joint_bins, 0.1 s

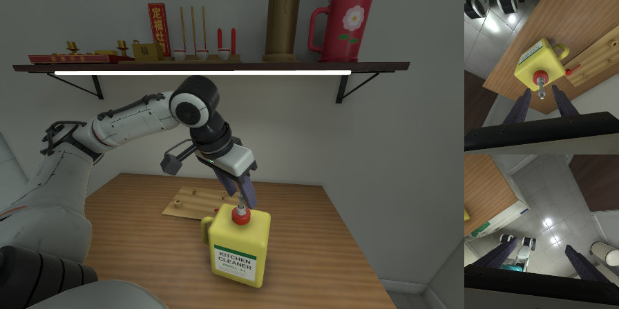R joints -23 135 49 99 -46 97 -140, 386 -269 1152, 0 0 -100, 0 -100 0, 128. L joints 118 77 -86 134 96 -95 -122, 386 302 1058, 42 1 -91, -2 100 0, 57. Torso joints 326. Base. Head 47 25. Camera 133 67 1329, 62 66 -42, 73 -69 0

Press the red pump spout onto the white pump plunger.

128 128 128 128 128 128 128 255 128 128 128 128 128 128 128 117 128 128 128 128 128 128
